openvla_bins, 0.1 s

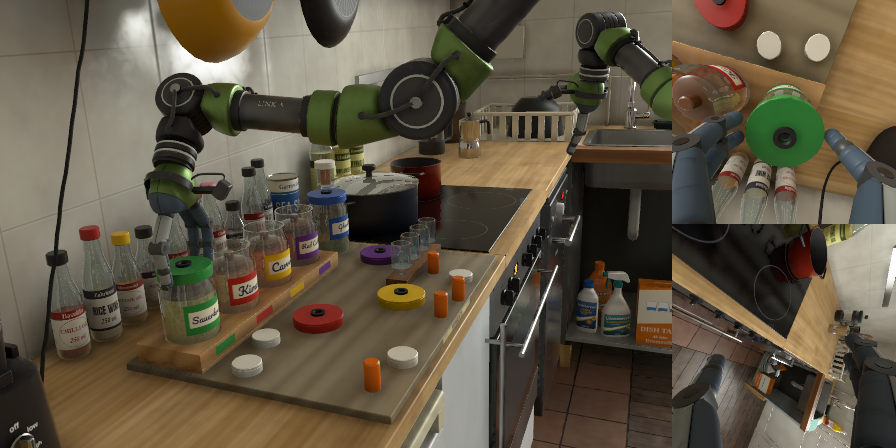R 514 -236 1507, -20 44 88, -26 -89 38, 126, tips 0 -75 146, 12 74 147, -12 74 147. L -223 61 963, 7 95 29, -26 30 -92, 88, tips 0 54 145, 12 -52 146, -12 -51 146. Base. Camera 460, -6 -96 -28

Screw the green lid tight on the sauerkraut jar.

128 128 128 128 128 128 255 128 128 128 128 128 128 128 128 128 128 128 128 127 123 127 179 128 128 128 128 128 128 128 128 128 128 128 128
